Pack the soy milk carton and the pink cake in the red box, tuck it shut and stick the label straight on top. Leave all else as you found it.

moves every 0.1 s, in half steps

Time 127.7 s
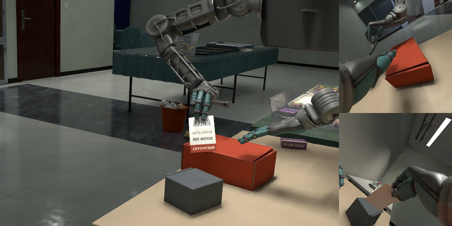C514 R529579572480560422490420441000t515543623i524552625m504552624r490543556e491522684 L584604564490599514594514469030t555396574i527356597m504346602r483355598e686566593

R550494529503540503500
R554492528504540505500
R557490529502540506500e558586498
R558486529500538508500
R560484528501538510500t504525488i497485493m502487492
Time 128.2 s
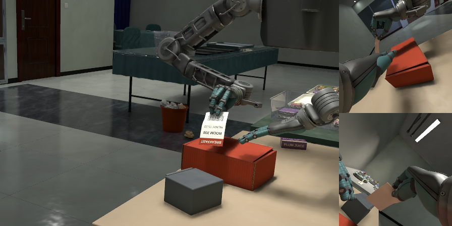C514 R541576580452559436473420446000t515543623i523553625m503552624r490543556e504542685 L584604564490599514594514469030t555396574i527356597m504346602r483355598e686566593

R560486528501536510500i497484493m502486492
R558494529501532510500
R546520530498522509500m498486492
R536546531497514505500
R529562535
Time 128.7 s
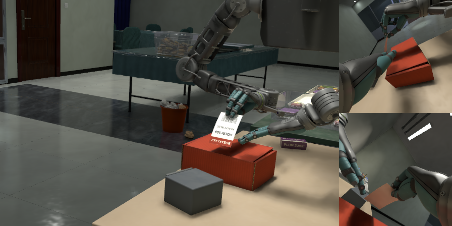C514 R553581588435555448467418453000t516543624i526551625m508552625r490543556e524558684 L584604564490599514594514469030t555396574i527356597m504346602r483355598e686566593

R528562538
R526558538e517506509
R523552535502500499500
R522546531
R519542528
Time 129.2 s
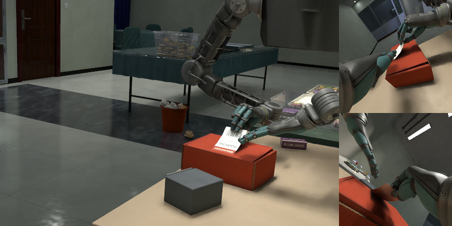C514 R559594597435556448467418453000t516543624i526551625m508552625r490543556e530560687 L584604564490599514594514469030t555396574i527356597m504346602r483355598e686566593

R511526517
R504510505
hold
R500500500
hold
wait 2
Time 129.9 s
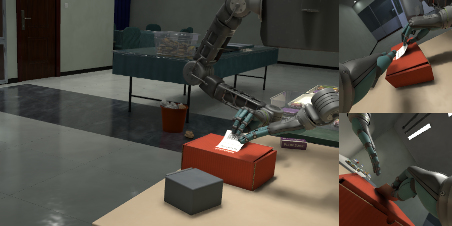C514 R560597599435556448467418453000t516543624i526551625m508552625r490543556e531561688 L584604564490599514594514469030t555396574i527356597m504346602r483355598e687566594

R501500502
hold
hold
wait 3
L487512519
R500502500 L471522538e490504509
